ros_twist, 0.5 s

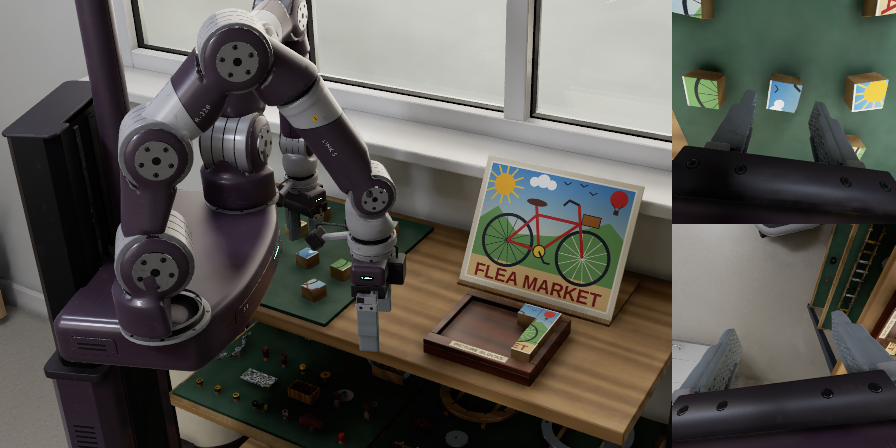R 342 -74 251, 0 0 -100, 0 100 0, 94. L 89 475 71, 0 0 -100, -84 54 0, 56. Base. Camera 585 -1274 1085, -21 85 -48, 98 21 -6

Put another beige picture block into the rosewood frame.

right_twist: {linear: {x: 0.000, y: 0.001, z: 0.000}, angular: {x: 0.00, y: 0.00, z: 0.00}}
right_gripper: {position: 0.094}
left_twist: {linear: {x: 0.000, y: 0.002, z: -0.065}, angular: {x: 0.00, y: 0.00, z: 0.01}}
left_gripper: {position: 0.053}
cmd_vel: {linear: {x: 0.000, y: 0.000}, angular: {z: 0.000}}
